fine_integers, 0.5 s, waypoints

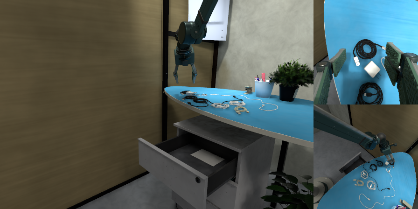R 1117 307 843, 55 -9 -83, 2 -99 12, 90. Camera -111 368 998, 96 10 -26, 10 -99 0
111687,30743,84320,29006,899,8748,9009

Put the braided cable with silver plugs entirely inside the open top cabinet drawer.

114237,30158,82645,28952,904,8908,9008
